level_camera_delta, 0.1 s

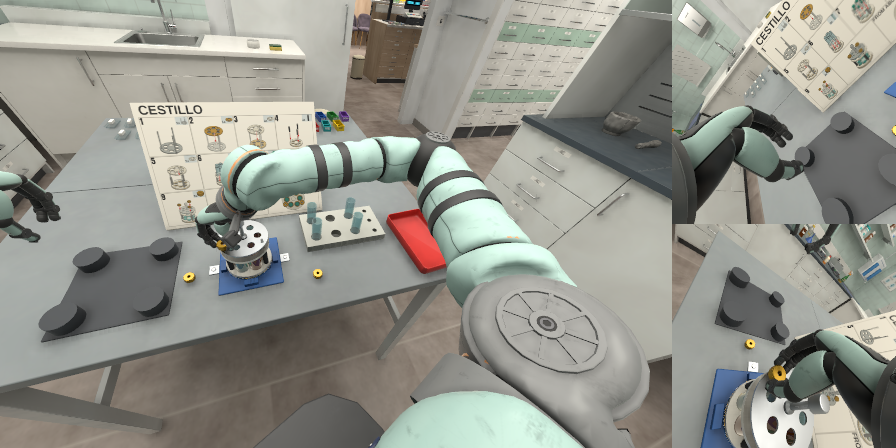R -189 381 298, 1 100 -1, -95 1 32, 19, tips 14 24 104, 20 56 105, 5 56 105. L -417 293 244, 0 100 0, 30 0 -95, 29, tips 12 -19 104, 20 -61 105, 5 -61 105. Base. Camera 496, 7 71 70, 100 -9 0

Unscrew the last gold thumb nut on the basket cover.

R499499499501550500499t500500500i500499500m500499500 L500500500500500500501t500500500i500499500m500501500 B500500500
